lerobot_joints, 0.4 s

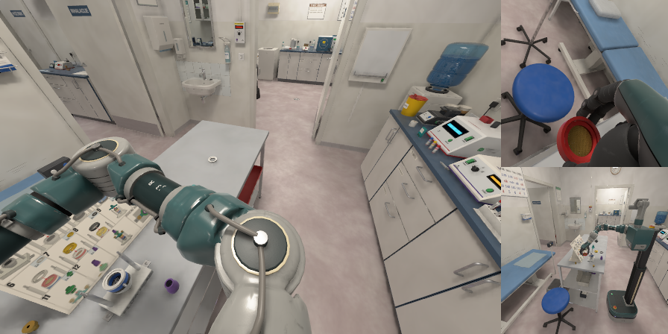R joints 91 28 -95 103 59 -63 59, 565 52 1079, 0 1 -100, 91 42 0, 49, tips 15 14 125, 24 78 126, 6 78 125, -10 43 56, -22 42 51. Torso joints 800. Base. Head -83 41. Camera 65 -86 1529, 9 -74 -66, -99 -12 0
{"j1.pos": 90.7, "j2.pos": 28.0, "j3.pos": -95.2, "j4.pos": 102.7, "j5.pos": 58.5, "j6.pos": -62.6, "j7.pos": 58.9, "grip.pos": 51, "thumb_x.pos": 15.2, "thumb_y.pos": 13.6, "thumb_z.pos": 124.6, "index_x.pos": 23.8, "index_y.pos": 77.5, "index_z.pos": 125.5, "middle_x.pos": 6.1, "middle_y.pos": 78.2, "middle_z.pos": 125.3, "ring_x.pos": -9.9, "ring_y.pos": 43.0, "ring_z.pos": 55.8, "little_x.pos": -21.8, "little_y.pos": 42.0, "little_z.pos": 50.6, "t1.pos": 800.3, "forward.pos": 0.0, "left.pos": 0.0, "turn_left.pos": 0.0, "pan.pos": -83.1, "tilt.pos": 41.3}

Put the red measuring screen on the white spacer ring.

{"j1.pos": 90.7, "j2.pos": 27.9, "j3.pos": -95.2, "j4.pos": 102.6, "j5.pos": 58.5, "j6.pos": -62.6, "j7.pos": 58.9, "grip.pos": 36, "thumb_x.pos": 16.0, "thumb_y.pos": 25.4, "thumb_z.pos": 123.4, "index_x.pos": 22.9, "index_y.pos": 71.3, "index_z.pos": 125.1, "middle_x.pos": 6.1, "middle_y.pos": 72.0, "middle_z.pos": 124.1, "ring_x.pos": -10.1, "ring_y.pos": 43.2, "ring_z.pos": 55.6, "little_x.pos": -21.1, "little_y.pos": 41.1, "little_z.pos": 51.3, "t1.pos": 800.3, "forward.pos": -31.6, "left.pos": -96.0, "turn_left.pos": -0.6, "pan.pos": -83.0, "tilt.pos": 41.3}
